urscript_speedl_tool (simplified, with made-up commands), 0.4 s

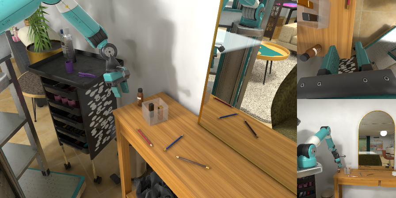R -120 535 870, 26 94 -21, -66 2 -75, 36. Camera 688, 0 55 84, 100 0 0

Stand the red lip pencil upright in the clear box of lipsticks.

speedl(in_tool([0.154, 0.025, 0.163, -0.08, 0.11, 0.57]), a=5)
rq_move(180)
